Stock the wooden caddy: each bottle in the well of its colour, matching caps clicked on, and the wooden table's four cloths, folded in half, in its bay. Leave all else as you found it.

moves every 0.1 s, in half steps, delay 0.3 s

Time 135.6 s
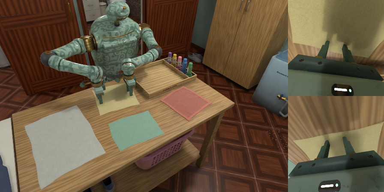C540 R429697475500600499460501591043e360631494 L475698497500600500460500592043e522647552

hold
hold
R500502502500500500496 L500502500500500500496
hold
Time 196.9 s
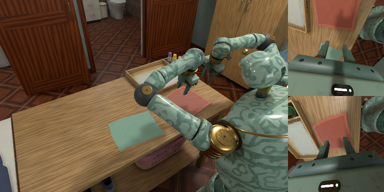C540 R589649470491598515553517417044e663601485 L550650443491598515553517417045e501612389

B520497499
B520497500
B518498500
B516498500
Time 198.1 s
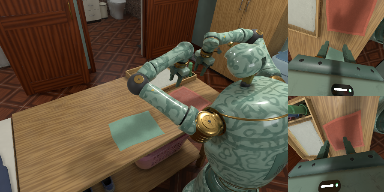C540 R582649486491599515553517417044e656601502 L543650459491598515553517417045e494612406

R502514500498498500500 L504514499498498500500
R504528501497496497500 L509528498497496497500
R505544503495494497500 L513544497495494497500
R505554505493494494500 L513554497493494494500
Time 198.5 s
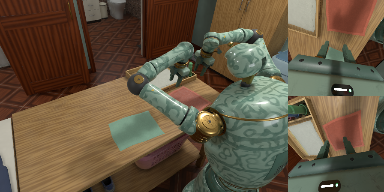C540 R582649486491599514553517417044e656601502 L543650459491598515553517417045e494612406

R507562506493492494500 L517562496493492494500
R507566506493490494500 L517566496493492494500
R509568504491490494500 L517568496491492494500
R509566504491492494500 L517566496491490494500e500552516
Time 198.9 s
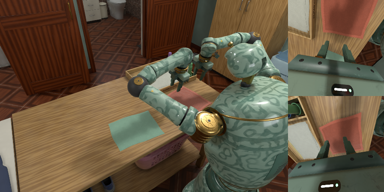C540 R583660487494599510557512419044e656606505 L546661459493599510557512419045e494617408

R509560504493492496500 L517562498493492494500
R507554504495494497500 L515554497495494495500
R505542503495494497500 L513542497495494495500
R503530503497496497500 L509532498
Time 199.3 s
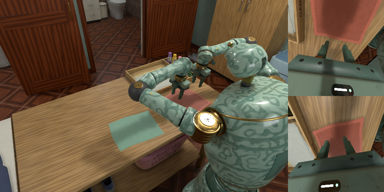C540 R584674489498600504563504422044e655614508 L549675458497600503563504422045e494627412

R502516500 L504518499498498500500
L502504499
R500498498500500500500
hold
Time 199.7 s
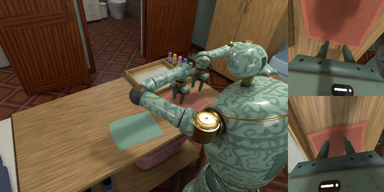C540 R585683490500600500566500425044e655620509 L552684458500600500565500424045e494634414

R500502500 L500500500
R502510499 L500510498
R502520499 L500522498
R502530499 L502530499
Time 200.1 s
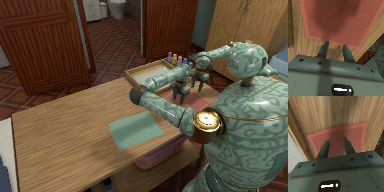C540 R585683489500600500566500425044e655620509 L552684458500600500566500424045e494634414

R502536499 L502536499
R502536499 L502536499
R503530497 L500530498
R500522498 L500524498
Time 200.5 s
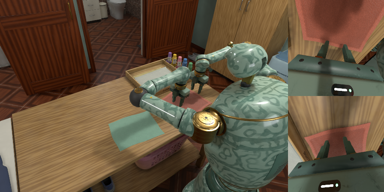C540 R586688489500600500566500425044e655622510 L552689458500600500566500424045e494637414

R500518498 L500518498
R500514498 L500514498
R500512498 L500512498
R500508500 L502508499
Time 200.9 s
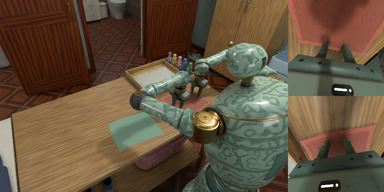C540 R586695489500600500566500425044e654626511 L552696457500600500566500424045e494642414

R500506500 L502506500
L500506500
L500506500
hold
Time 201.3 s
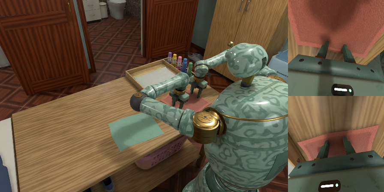C540 R586697489500600500566500425044e654628511 L552698457500600500566500424045e494644414

hold
hold
R500504500498500500494 L500506500500500500494
hold
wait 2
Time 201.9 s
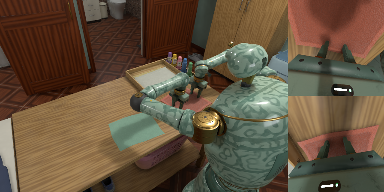C540 R586697489500600500566500425044e654628511 L552698457500600500565500424043e494644414

R500504500500500500495 L500506500500498500495
hold
hold
R502504499500500498495 L500506500500500500495
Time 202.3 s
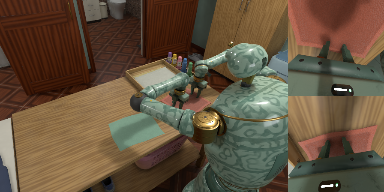C540 R586697489499600500566500425034e654628511 L552698457500600500566500424034e494644414

hold
hold
R502504500498500500495 L500506500500500500494
hold
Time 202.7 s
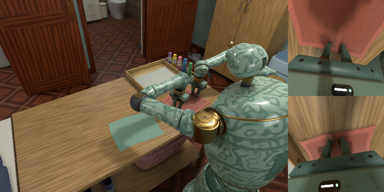C540 R586697489500600500566501425029e654628511 L552698457500600500566500425030e494644414

hold
hold
R500506500500500500494 L500506500500500500495
hold
hold
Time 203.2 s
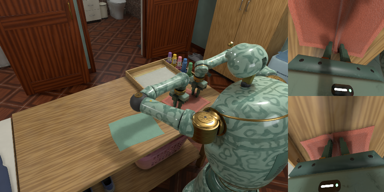C540 R586697489500600500566500425024e654628511 L552698457500600500566500425024e494644414

hold
R502504500500500498495 L500506500500500500495
hold
hold
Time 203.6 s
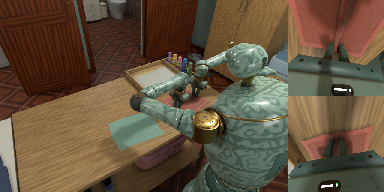C540 R586697489499600500566500425019e654628511 L552698457500600500566500425019e494644414

hold
R502506500500500500493 L498506500500500500493
R502506499500500500493 L498506500500500500493
L498506500500500502495
L498506500500500502495
